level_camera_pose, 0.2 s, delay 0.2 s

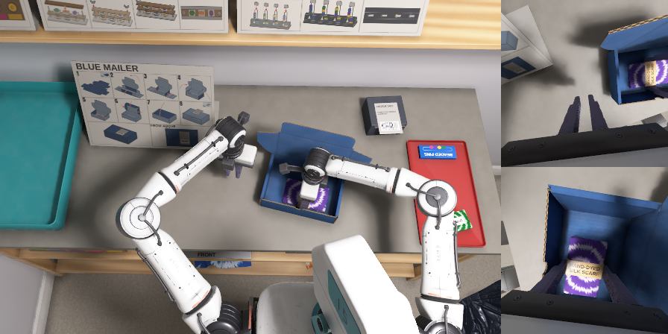R 186 1310 453, 0 100 0, 25 0 97, 84. L -42 1206 487, 0 100 0, 97 0 -25, 20. Base. Camera 2127, 1 92 39, 100 -1 0
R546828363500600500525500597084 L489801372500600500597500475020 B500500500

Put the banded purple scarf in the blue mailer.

R547827363500600500525500597098
